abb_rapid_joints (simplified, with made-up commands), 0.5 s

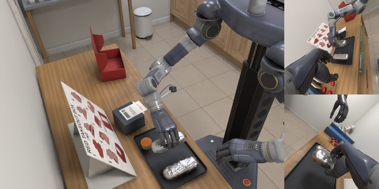R joints 7 52 -53 78 77 -71 -44, 459 125 103, 0 24 -97, -5 97 24, 49, tips 16 13 124, 21 77 125, 4 77 125, -13 75 122, -27 74 109. L joints 100 60 -60 108 105 -92 -45, 353 345 192, 13 -16 -98, -62 76 -21, 50, tips 15 -15 125, 21 -79 125, 4 -80 125, -12 -80 122, -27 -82 109. Torso joints 586. Base. Camera 768 652 916, -27 -69 -67, -91 41 -6
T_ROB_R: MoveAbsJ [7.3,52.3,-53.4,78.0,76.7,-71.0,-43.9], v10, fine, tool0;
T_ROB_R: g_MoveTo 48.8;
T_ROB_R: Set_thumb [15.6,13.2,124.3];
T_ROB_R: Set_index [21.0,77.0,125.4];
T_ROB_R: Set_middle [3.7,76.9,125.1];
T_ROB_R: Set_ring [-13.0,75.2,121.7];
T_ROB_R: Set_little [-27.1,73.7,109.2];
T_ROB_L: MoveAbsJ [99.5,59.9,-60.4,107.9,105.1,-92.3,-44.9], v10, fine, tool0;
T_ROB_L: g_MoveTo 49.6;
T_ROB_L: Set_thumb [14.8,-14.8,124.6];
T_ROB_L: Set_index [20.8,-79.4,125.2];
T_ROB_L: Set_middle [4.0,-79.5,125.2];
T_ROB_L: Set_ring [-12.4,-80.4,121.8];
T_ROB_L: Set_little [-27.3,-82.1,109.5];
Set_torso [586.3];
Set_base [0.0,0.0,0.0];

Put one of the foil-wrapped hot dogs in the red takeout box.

T_ROB_R: MoveAbsJ [26.2,45.0,-53.5,100.1,68.3,-76.5,-29.2], v300, fine, tool0;
T_ROB_R: g_MoveTo 34.1;
T_ROB_R: Set_thumb [15.6,28.2,122.3];
T_ROB_R: Set_index [20.8,67.5,124.4];
T_ROB_R: Set_middle [3.8,72.7,124.3];
T_ROB_R: Set_ring [-12.8,72.3,121.1];
T_ROB_R: Set_little [-27.1,73.5,109.2];
T_ROB_L: MoveAbsJ [99.5,59.9,-60.4,107.8,105.1,-92.3,-45.0], v10, fine, tool0;
T_ROB_L: g_MoveTo 49.9;
T_ROB_L: Set_thumb [14.9,-14.6,124.7];
T_ROB_L: Set_index [21.6,-79.4,125.7];
T_ROB_L: Set_middle [4.0,-78.8,125.3];
T_ROB_L: Set_ring [-12.4,-80.6,121.7];
T_ROB_L: Set_little [-27.4,-82.6,109.4];
Set_base [0.0,-0.1,0.0];
